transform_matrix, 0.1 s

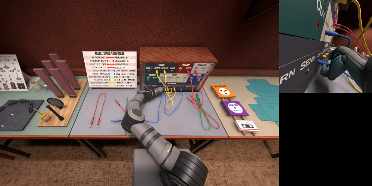R 633 -23 47, 59 -41 -69, -5 -88 47, 1, tips 13 29 90, 15 48 92, 6 38 52. Base. Head 0 49. Camera 16 160 710, 66 0 -75, 0 -100 0
matrix: 0.804 -0.051 0.593 0.633 0.246 -0.879 -0.408 -0.023 0.542 0.474 -0.694 0.047; gripper: 0.001; thumb: 0.013 0.029 0.090; index: 0.015 0.048 0.092; middle: 0.006 0.038 0.052
base: 0.000 0.000 0.000
head: -0.001 0.851

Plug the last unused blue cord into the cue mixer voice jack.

matrix: 0.803 -0.047 0.594 0.646 0.249 -0.880 -0.405 -0.024 0.542 0.473 -0.695 0.048; gripper: 0.000; thumb: 0.017 0.050 0.077; index: 0.020 0.028 0.077; middle: 0.006 0.038 0.053
